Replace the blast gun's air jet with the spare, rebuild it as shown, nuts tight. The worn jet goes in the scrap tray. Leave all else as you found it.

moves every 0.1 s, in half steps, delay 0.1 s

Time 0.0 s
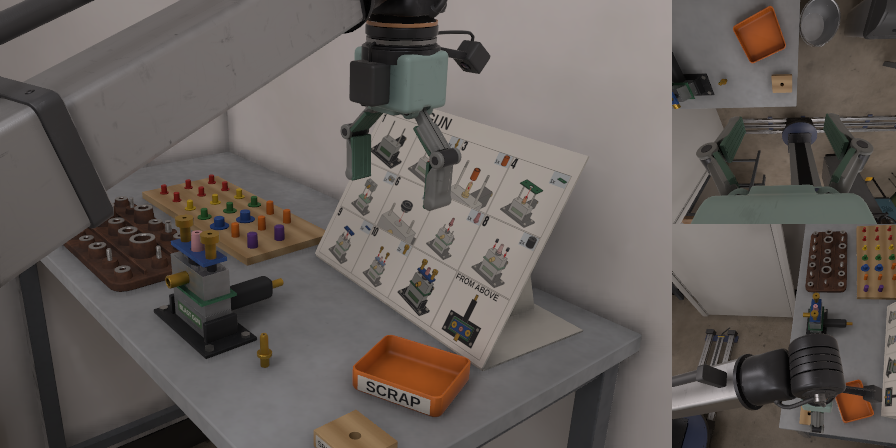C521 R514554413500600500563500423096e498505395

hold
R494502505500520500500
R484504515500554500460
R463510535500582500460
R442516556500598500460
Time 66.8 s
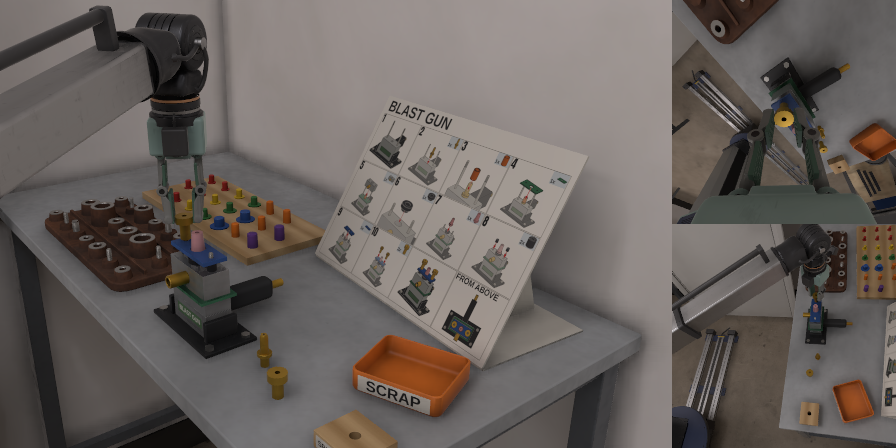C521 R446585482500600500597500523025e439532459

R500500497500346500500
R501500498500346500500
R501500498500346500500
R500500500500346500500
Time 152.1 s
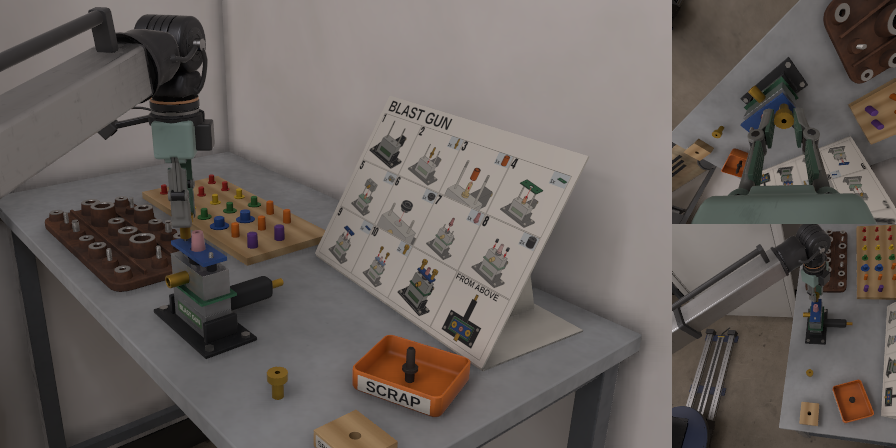C521 R446586482500600500507500600024e439533459

R500502500500654500500
R500502500500654500500
R500502500500656500500
R500502500500656500500
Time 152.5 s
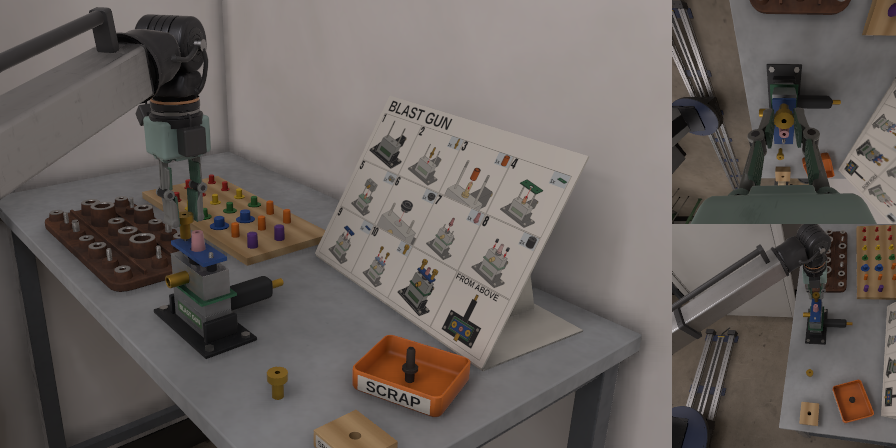C521 R446586482500600500582500558024e439533459

R500502500500654500500
R500502500500654500500
R500502500500654500500
R500502500500656500500
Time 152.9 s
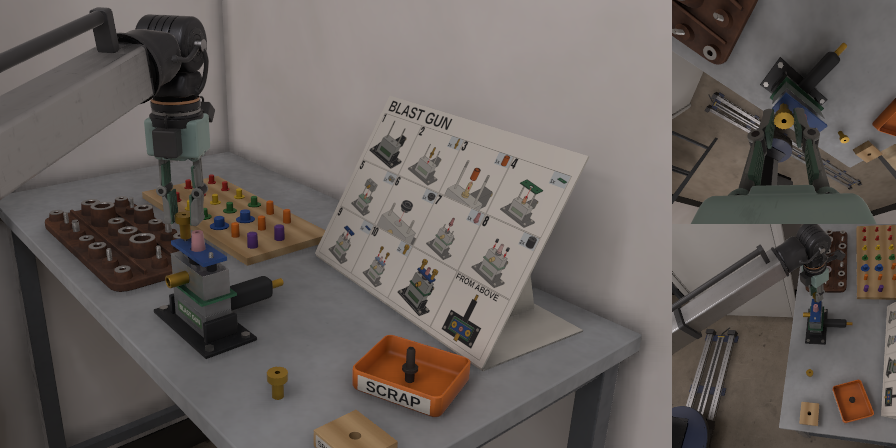C521 R447586482500600500596500473024e439533459

R500502500500654500500
R500502500500654500500
R500502500500654500500
R500502500500656500500
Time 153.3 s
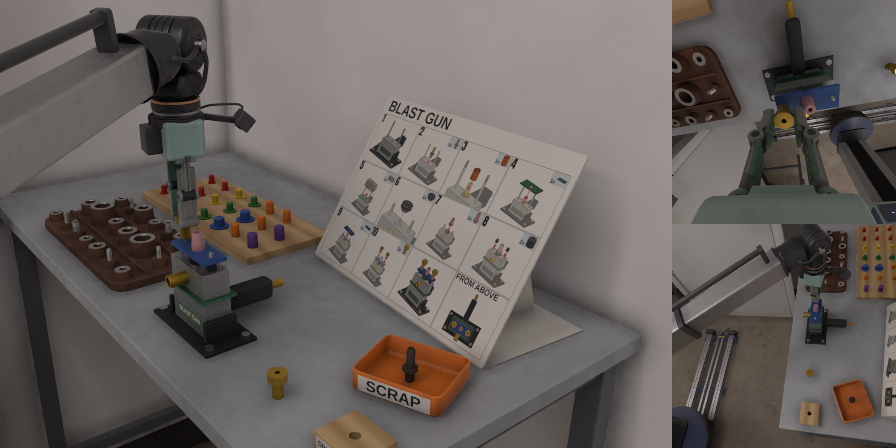C521 R447586482500600500539500408024e439533459

R500502500500656500500
R498502499500654500500
R498502499500654500500
R498504499500654500500
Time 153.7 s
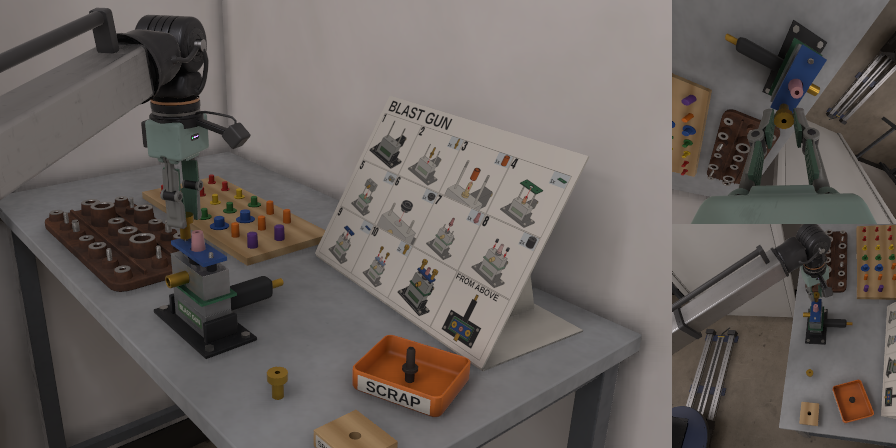C521 R447586482500600500453500412024e439533459

R498504499500654500500
R500504500500646500500
R500504500500606500500
R500502500500558500500
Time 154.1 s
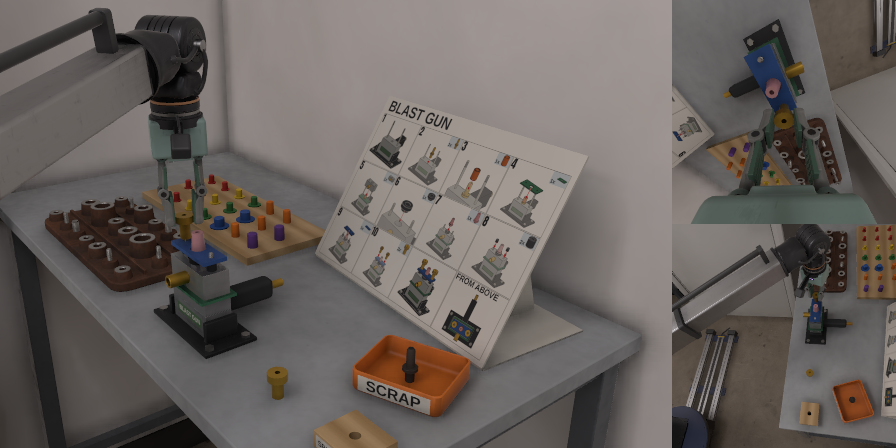C521 R447586482500600500402500480024e439533459

hold
hold
hold
hold
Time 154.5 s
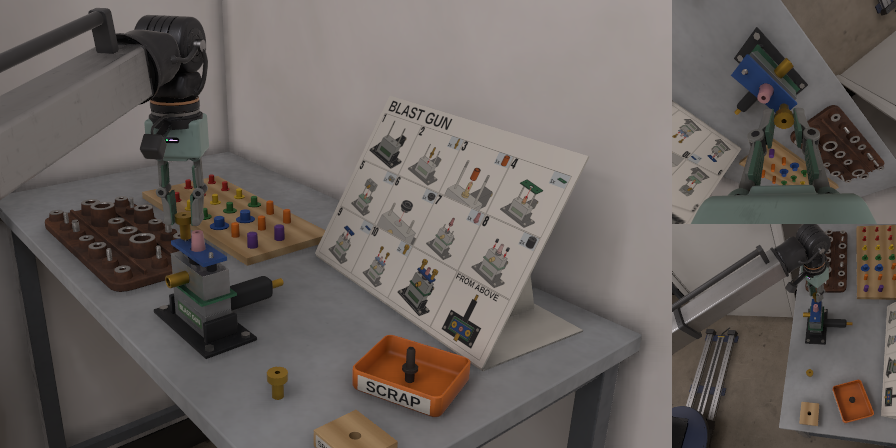C521 R446586482500600500400500506024e439533459

R500504500500500500510
hold
hold
hold
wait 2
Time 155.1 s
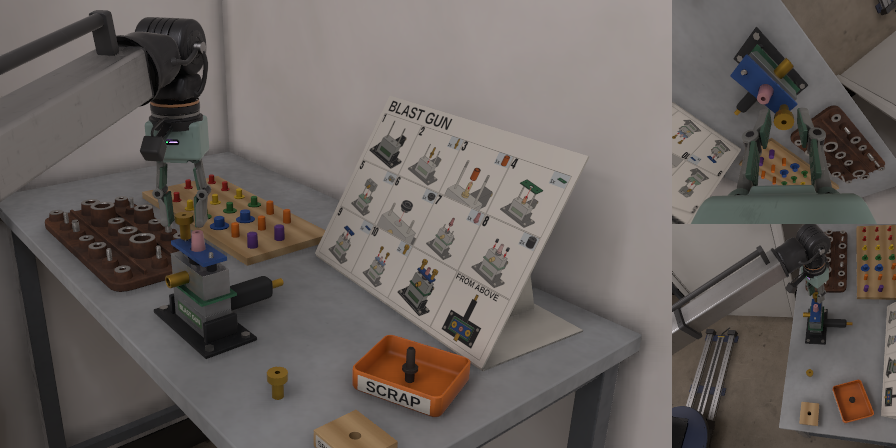C521 R446587482500600500400500506035e439534459

R500496500500472500500
R499492502500426500500
R499490502500382500500
R499494502500356500500
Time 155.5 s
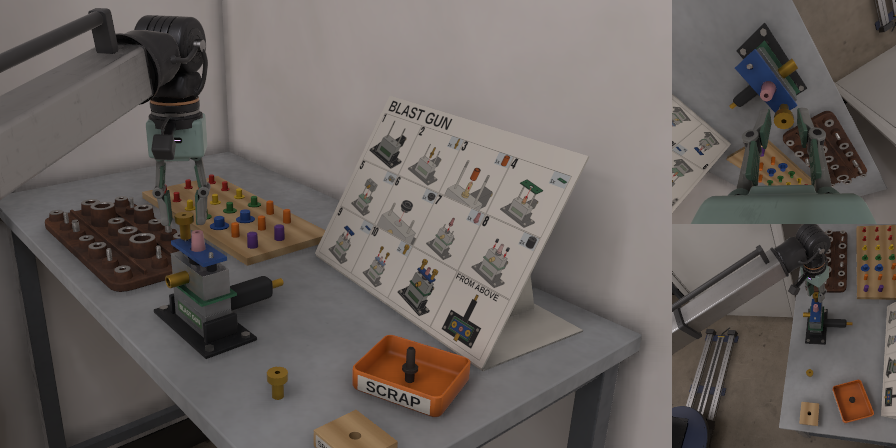C521 R446586482500600500401500483035e439533459

R500496500500348500500
R500500500500346500500
R500500500500346500500
R500500500500346500500
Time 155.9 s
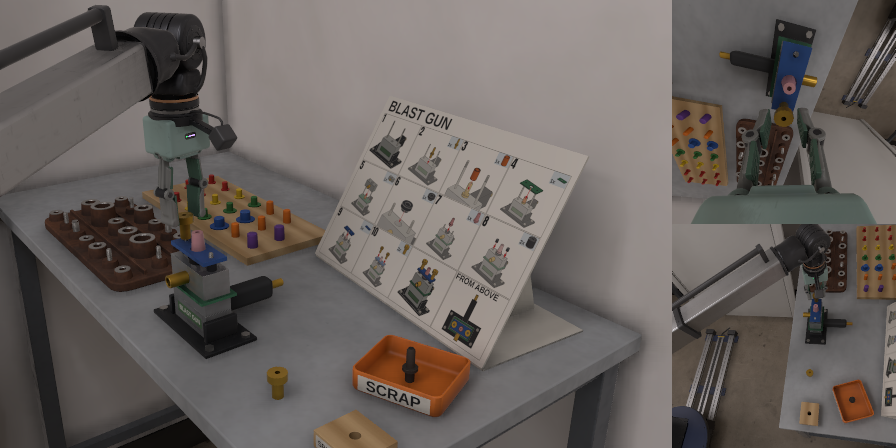C521 R446585482500600500449500414035e439532459

R500500500500346500500
R500500500500346500500
R500500500500344500500
R500500500498344499500
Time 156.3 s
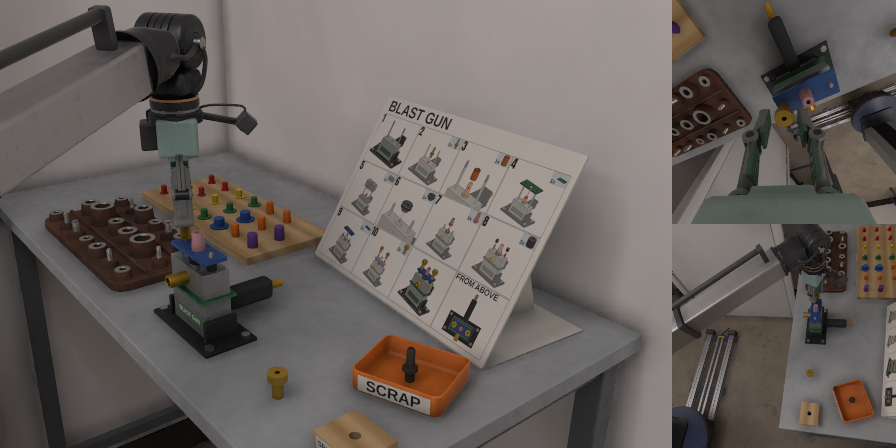C521 R446585482500600500535500406035e439532459

R500500500498346499500
R500500500500346500500
R500500500500346500500
R500500500500346500500
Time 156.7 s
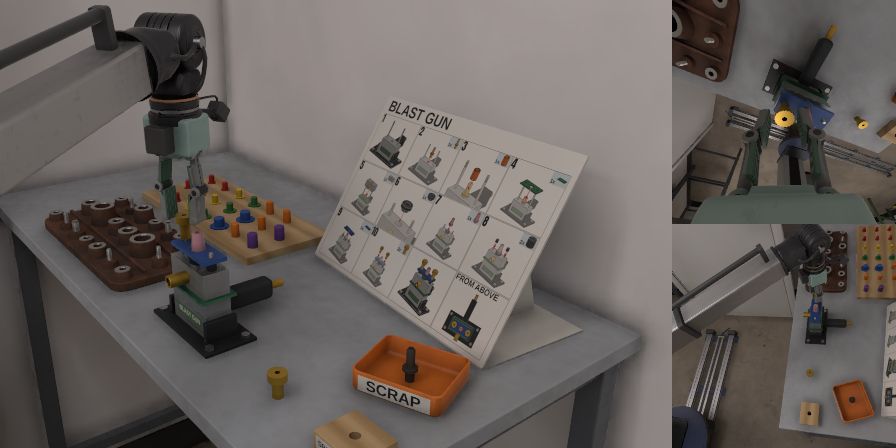C521 R446585482500600500595500468035e439532459

R500500500500346500500
R500500500500346500500
R500500500500346500500
R500500500500346500500
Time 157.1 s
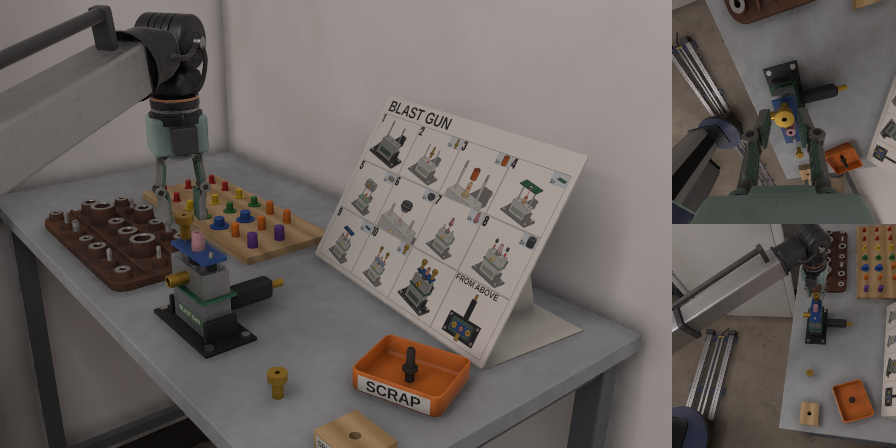C521 R446585482500600500584500554035e439532459

R500500500500344500500
R500500500500344500500
R500500500500346500500
R500500500500346500500
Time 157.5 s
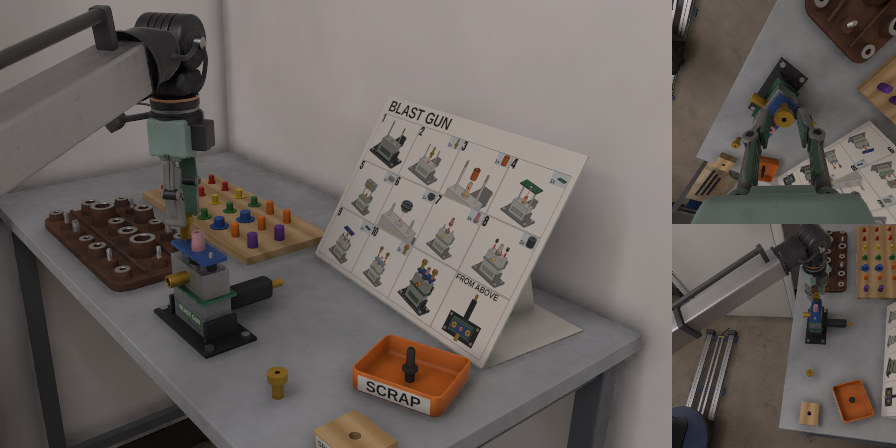C521 R446585482500600500522500598035e439532459

R500500500500346500500
R500500500500346500500
R500500500500372500500
R500500500500420500500
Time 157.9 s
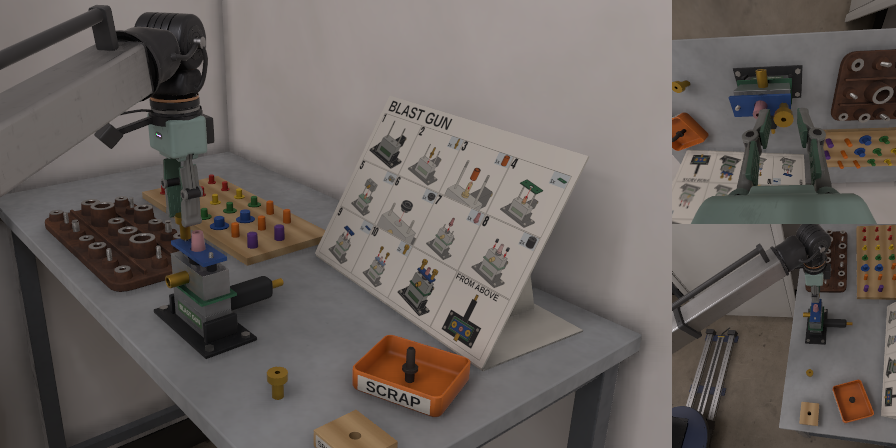C521 R446585482500600500430500571035e439532459

R500500500500464500500
hold
hold
hold
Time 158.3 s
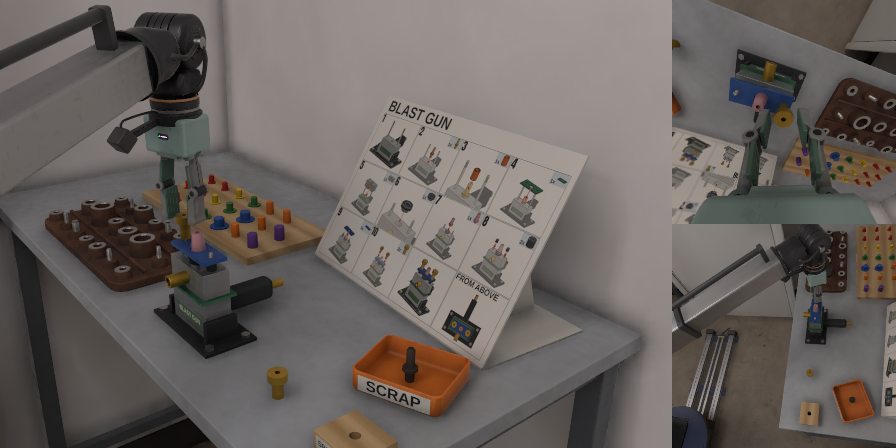C521 R446585482500600500414500552035e439532459

R500500500500500500466
hold
hold
hold
R500500500500508500500
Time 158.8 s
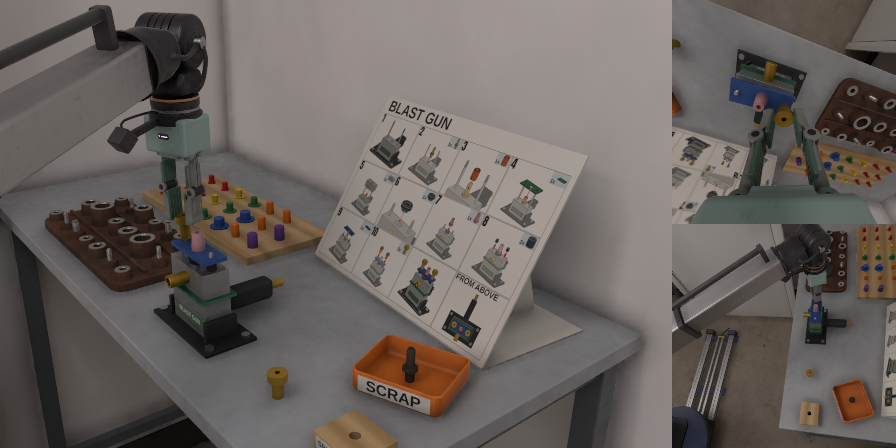C521 R446585482500600500414500552025e439532459

R500500500500550500500
R500500500500598500500
R500500500500636500500
R500500500500650500500
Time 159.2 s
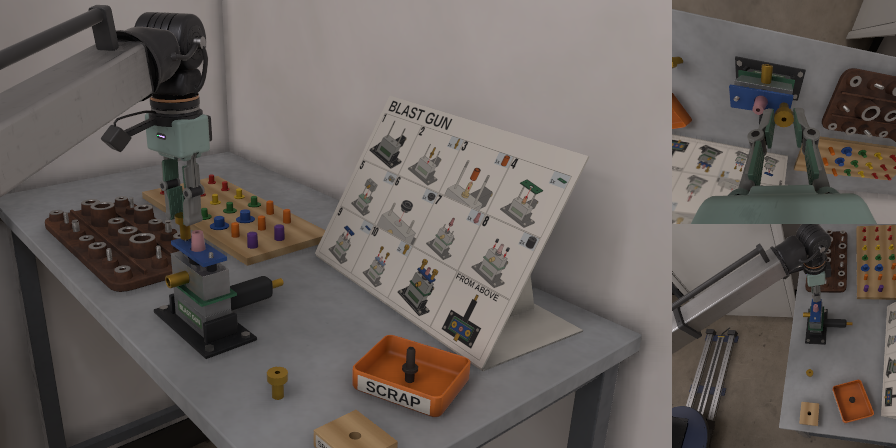C521 R446585482500600500428500570024e439532459

R500500500500654500500
R500500500500654500500
R500500500500654500500
R500500500500654500500
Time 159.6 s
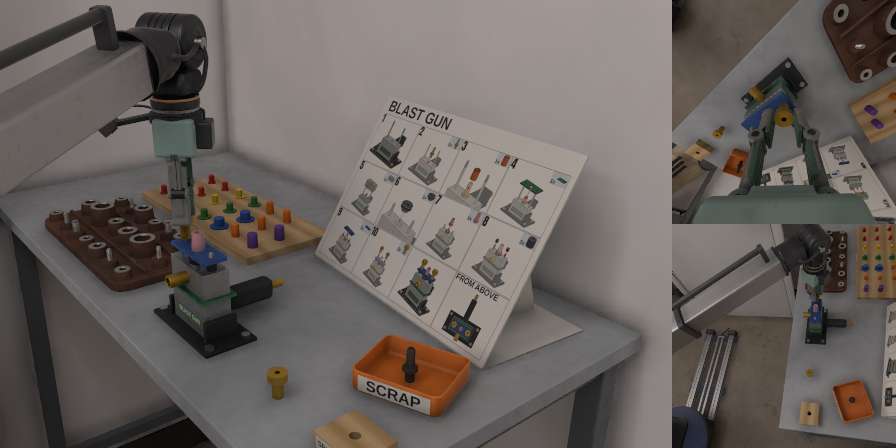C521 R446585482500600500507500600024e439532459

R500500500500654500500
R500500500500654500500
R500500500500654500500
R500500500500654500500
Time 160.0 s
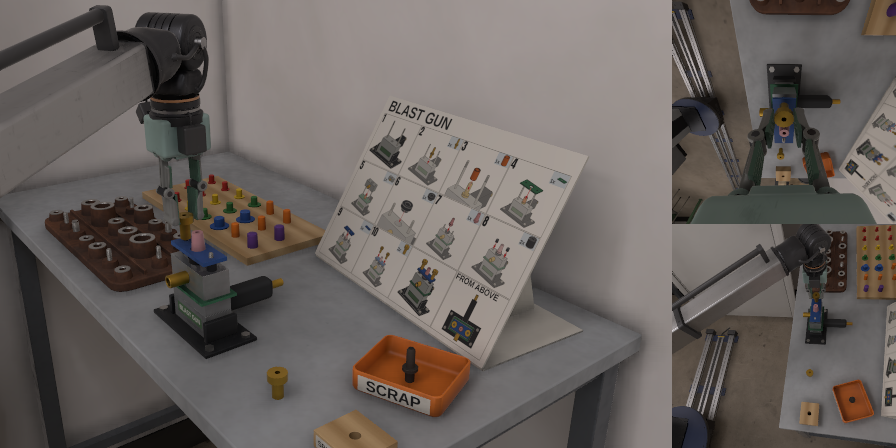C521 R446585482500600500582500557024e439532459

R500500500500656500500
R500500500500656500500
R500502500500654500500
R500502500500654500500
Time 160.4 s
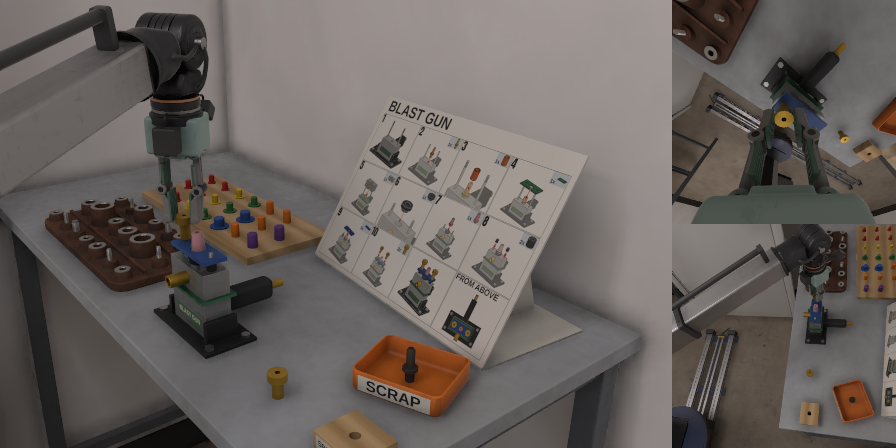C521 R447585482500600500596500472024e439532459

R500502500500654500500
R500502500500654500500
R498502499500654500500
R498502499500654500500
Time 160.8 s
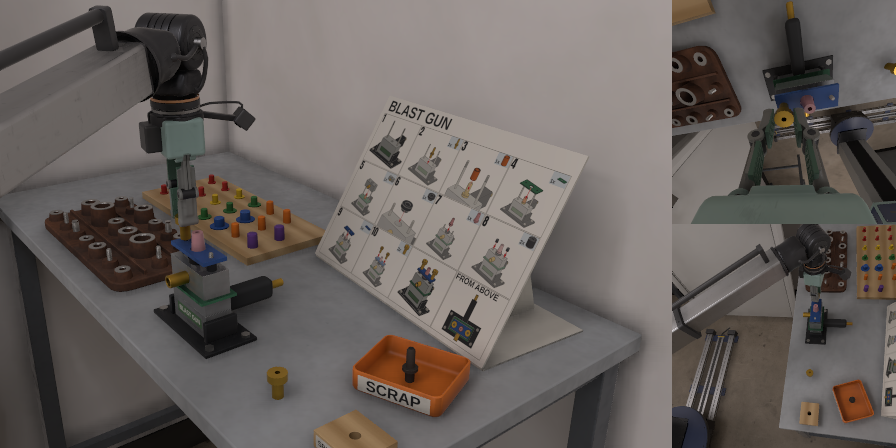C521 R447585482500600500539500408024e439532459

R500502500500656500500
R500502500499656502500
R500502500500656500500
R500502500500654500500
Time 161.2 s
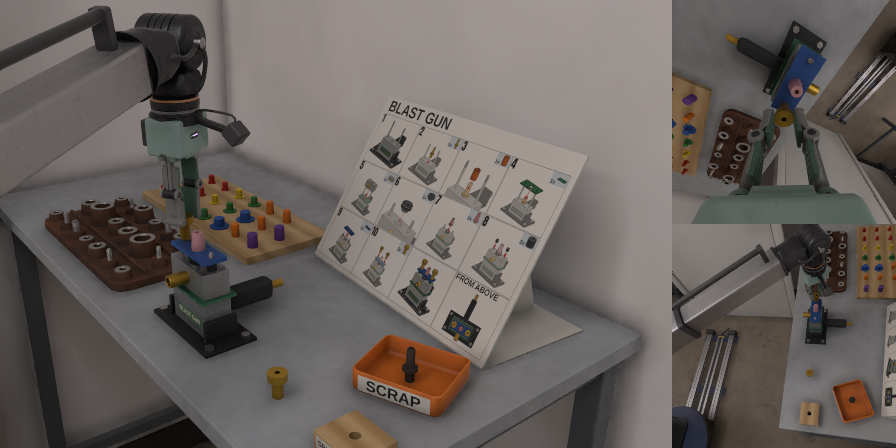C521 R447585482500600500453500412024e439533459

R500502500500654500500
R500502500500646500510
R500502500500606500500
hold
